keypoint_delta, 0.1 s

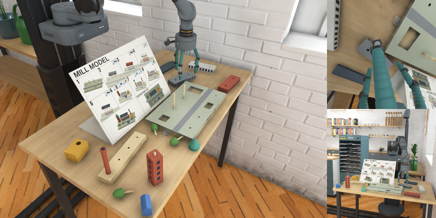R 105 589 1063, 1 100 0, 61 -1 -79, 103. Base. Camera 650, 0 61 79, 100 0 0

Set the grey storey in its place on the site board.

R500508504502500496498500504
